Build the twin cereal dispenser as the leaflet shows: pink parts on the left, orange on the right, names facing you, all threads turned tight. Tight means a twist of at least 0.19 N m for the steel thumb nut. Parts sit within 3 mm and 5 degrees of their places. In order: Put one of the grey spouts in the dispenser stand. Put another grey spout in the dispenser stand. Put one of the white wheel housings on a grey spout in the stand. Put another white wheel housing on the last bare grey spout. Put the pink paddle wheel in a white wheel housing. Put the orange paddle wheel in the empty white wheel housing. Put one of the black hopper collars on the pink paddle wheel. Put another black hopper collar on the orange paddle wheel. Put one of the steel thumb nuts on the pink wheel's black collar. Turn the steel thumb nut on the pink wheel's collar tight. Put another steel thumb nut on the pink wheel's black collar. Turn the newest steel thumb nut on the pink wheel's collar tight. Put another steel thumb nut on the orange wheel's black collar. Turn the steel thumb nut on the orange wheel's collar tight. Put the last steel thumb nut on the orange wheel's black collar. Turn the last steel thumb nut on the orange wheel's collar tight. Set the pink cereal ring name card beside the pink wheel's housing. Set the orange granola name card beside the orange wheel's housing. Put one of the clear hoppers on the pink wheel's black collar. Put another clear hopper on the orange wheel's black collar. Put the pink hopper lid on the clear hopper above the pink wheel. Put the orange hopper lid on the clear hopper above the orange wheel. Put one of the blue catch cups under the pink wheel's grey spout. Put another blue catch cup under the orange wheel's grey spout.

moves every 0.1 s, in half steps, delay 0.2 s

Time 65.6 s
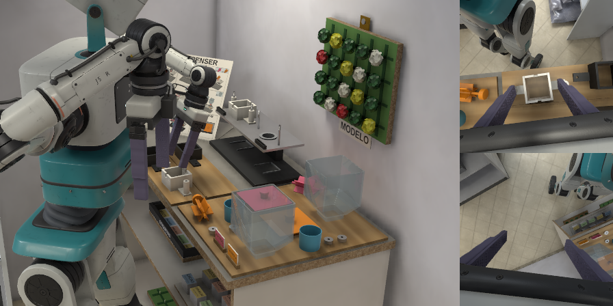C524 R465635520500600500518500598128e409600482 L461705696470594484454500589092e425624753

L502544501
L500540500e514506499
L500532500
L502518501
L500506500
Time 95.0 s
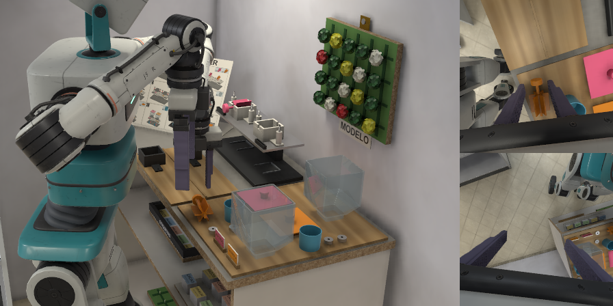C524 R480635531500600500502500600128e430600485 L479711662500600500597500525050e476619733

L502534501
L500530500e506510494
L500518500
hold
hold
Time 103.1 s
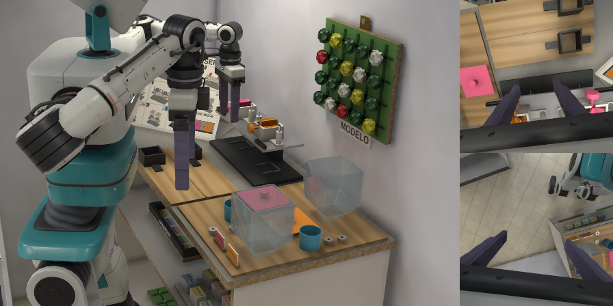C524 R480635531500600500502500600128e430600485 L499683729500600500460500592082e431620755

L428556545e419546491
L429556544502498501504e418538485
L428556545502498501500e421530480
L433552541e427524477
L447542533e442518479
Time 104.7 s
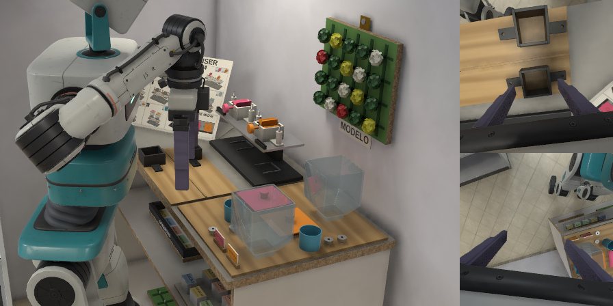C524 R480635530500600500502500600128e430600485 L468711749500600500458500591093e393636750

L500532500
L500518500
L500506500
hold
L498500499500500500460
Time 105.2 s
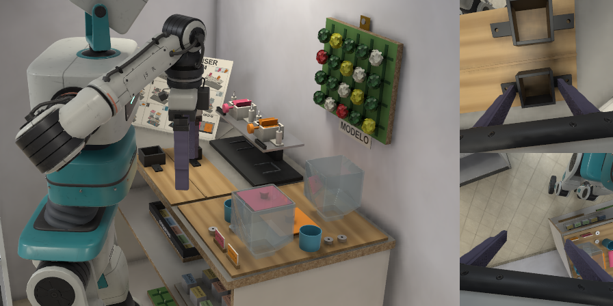C524 R480635531500600500502500600128e430600485 L468720749500600500458500591093e395636750

L500500500500500500460
L500500500500500500460
hold
L500500500500500500460
L500500500500500500490
L500500500500500500490
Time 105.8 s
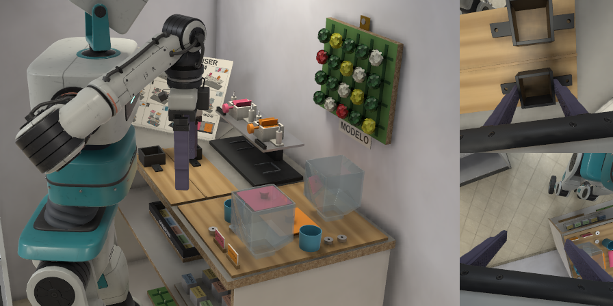C524 R480635531500600500502500600128e430600485 L468721749500600500458500591071e394636750

L500500500500500500490
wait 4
L503476502
L508448502
L515426507e506504501
L522412511e516504505
L526404511e524494510
L526404511e532488512
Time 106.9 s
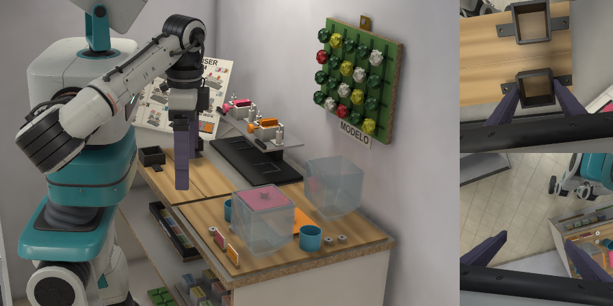C524 R480635530500600500502500600128e430600485 L469711750500600500458500591071e394636750

L526402511e537488513
L525404513e541486513
L531406514502502501500
L539410517
L553426525
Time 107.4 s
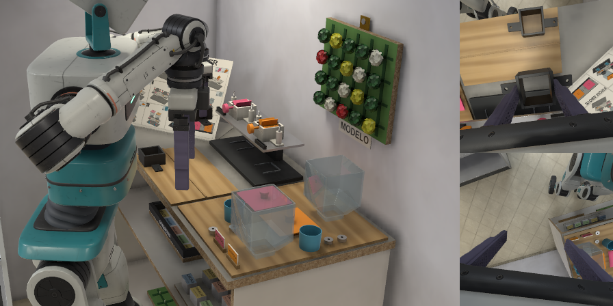C524 R480635531500600500502500600128e430600485 L476683753500600500458500591071e403633753

L569446532
L584474539500502500500
L589498542
L589510542
L584516539
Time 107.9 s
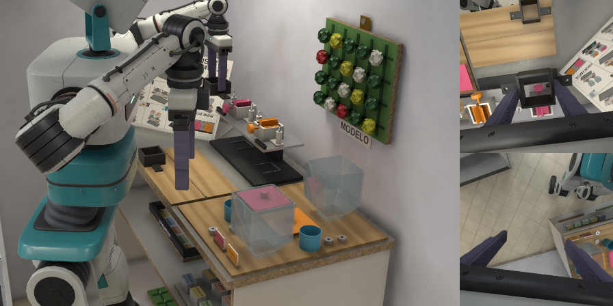C524 R480635530500600500502500600128e430600485 L493666760499600499460500592071e423623756

L561524530
L535526519
L514518511
hold
hold
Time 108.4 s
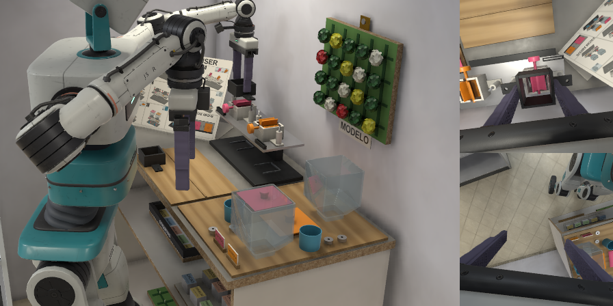C524 R480635531500600500502500600128e430600485 L512670769499600499460500592071e440617753

hold
L501508498
L501516498500502500500
L500520500
L500518500
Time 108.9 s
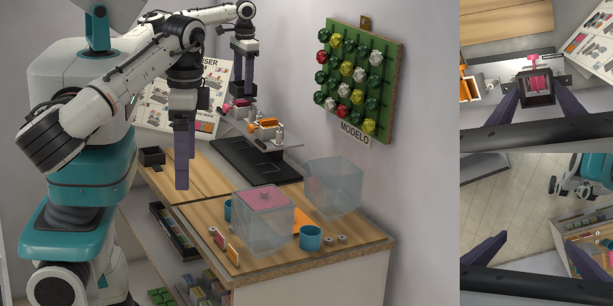C524 R480635530500600500502500600128e430600485 L513672769500600500460500592071e440617753

L500510500
hold
hold
L500508500
L500518500
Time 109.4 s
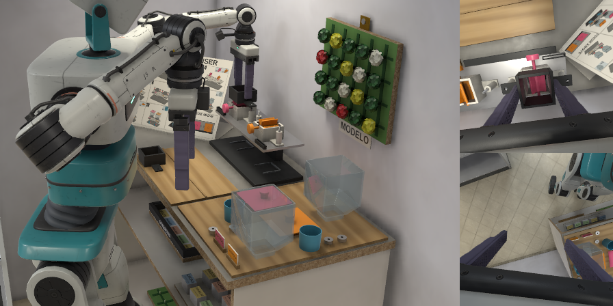C524 R480635531500600500502500600128e430600485 L513675769500600500461500592071e440618753

L500518500
L500514500
hold
L499510502
hold
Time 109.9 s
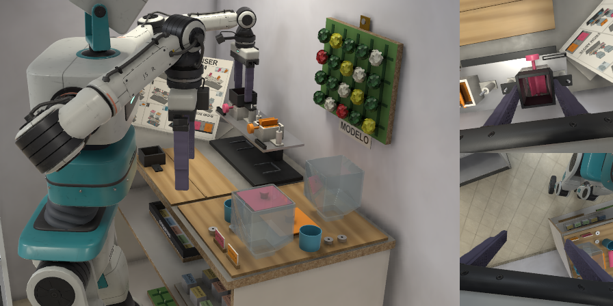C524 R480635530500600500502500600128e430600485 L513678769499600501461498592071e440618753

hold
L499500502
L499490502
L500490500
hold
hold
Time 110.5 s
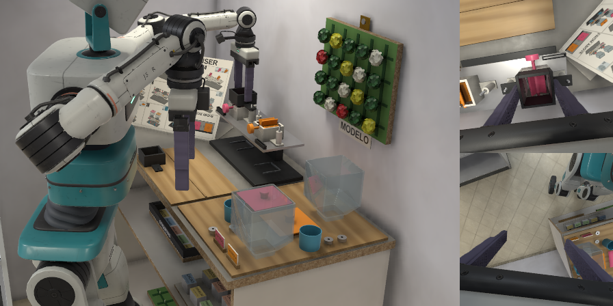C524 R480635531500600500502500600128e430600485 L513677769500600500461500592071e440618754

hold
L499504502
L499508502
L499512502
L500512500
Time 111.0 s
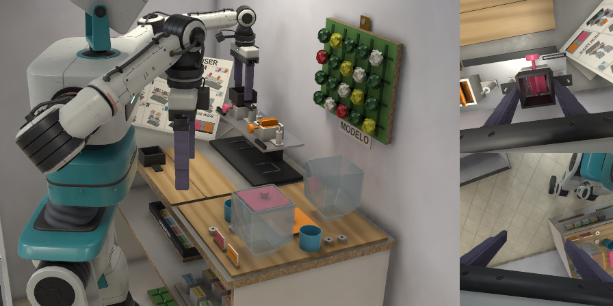C524 R480635531500600500502500600128e430600485 L513677769500600500461500592071e440618754

hold
hold
hold
L500502500500498500515
hold
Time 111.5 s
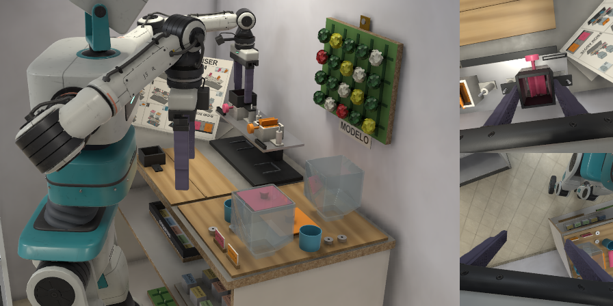C524 R480635530500600500502500600128e430600485 L513679769500600500461500592071e439619754

L500502500500500500500
hold
hold
hold
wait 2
L500478500
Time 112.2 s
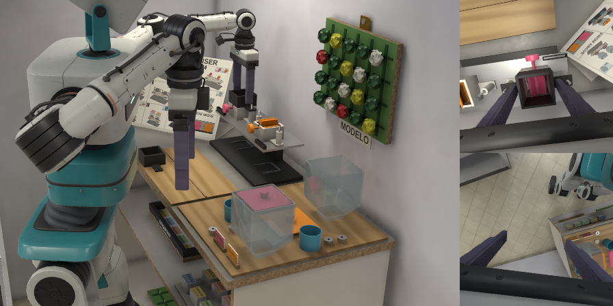C524 R480635530500600500502500600128e430600485 L513679769500600500460500592086e439619754

L500456500e502484497
L495442497
L484442492
L453470481
L424502468500500500503
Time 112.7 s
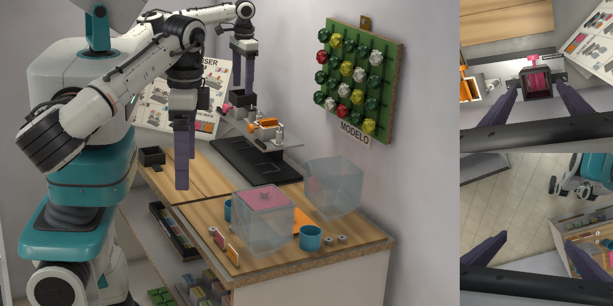C524 R480635530500600500502500600128e430600485 L512669769500600500460500592086e440616753

L411528462
L411546462499500502504
L411554462
L411556462e413544489
L411556462e413544482
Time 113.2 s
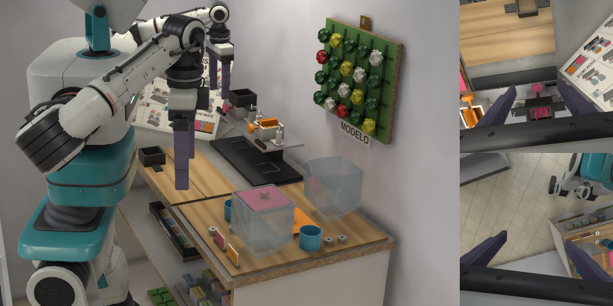C524 R480635531500600500502500600128e430600485 L490674760501600501460499592090e420625756

L413554462497502501503e408538475
L413554462e406516469
L413554462e405502464
L412554463e408504456
L414554464e414512448
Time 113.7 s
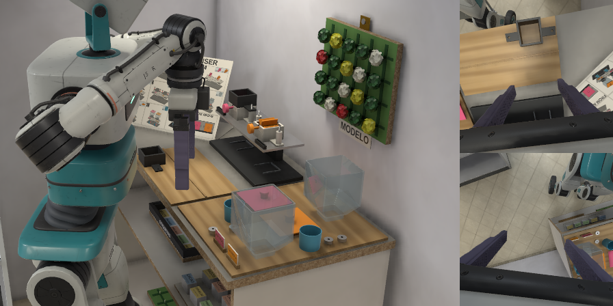C524 R480635531500600500502500600128e430600485 L466689750501600501461500592093e394634750

L416554465e417512440
L420552466e423504437
L436540471e439484449
L454528479e460470466
L476516490
